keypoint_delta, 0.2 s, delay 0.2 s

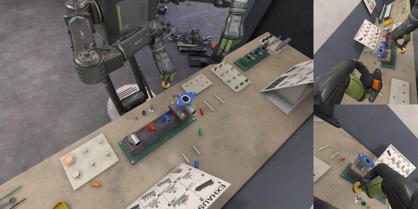R 84 611 524, 1 100 -3, 58 -3 -81, 0, tips 16 40 124, 23 50 125, 6 54 126, -10 42 60, -21 41 54. L 312 487 601, 0 100 0, 16 0 99, 45, tips 16 -15 124, 24 -75 125, 7 -75 125, -10 -43 56, -22 -42 51. Base. Camera 821, 5 85 53, 100 -6 0

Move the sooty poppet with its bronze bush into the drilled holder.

R497593504505500492505498492t500503499i500499500m501497498r500500500l500500500 L499499500499500486503500515t502473494i498513497m500513496r500500500l500500500
